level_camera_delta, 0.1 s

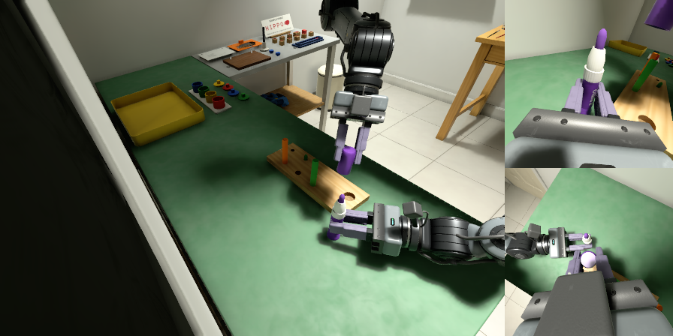R 166 341 398, -22 81 -55, -96 -6 28, 27. L 149 481 341, -93 14 34, 35 0 94, 25. Base. Camera 535, -5 67 74, 100 8 0

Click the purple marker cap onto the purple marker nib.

R492498461498500503473 L500501500500500500475 B500500500
